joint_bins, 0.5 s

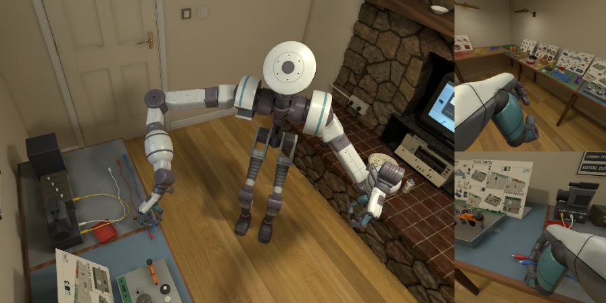R joints 88 76 -87 107 -151 47 -64, 728 -468 810, 32 32 -89, 69 -72 -1, 0, tips 24 42 134, 28 68 136, 9 55 81. L joints 42 44 25 125 67 -97 46, 602 408 1117, 16 -56 -82, -96 -27 0, 14, tips 24 -34 133, 26 -83 135, 8 -54 93. Torso joints 440. Base. Camera 1554 66 2218, -72 -16 -68, -29 96 7

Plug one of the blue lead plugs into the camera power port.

130 130 130 130 132 130 124 0 128 128 128 128 128 128 128 128 128 128 128 128 128 128 128 128 30 128 128 128 128 128 128 128 128 128 128 128 128 128
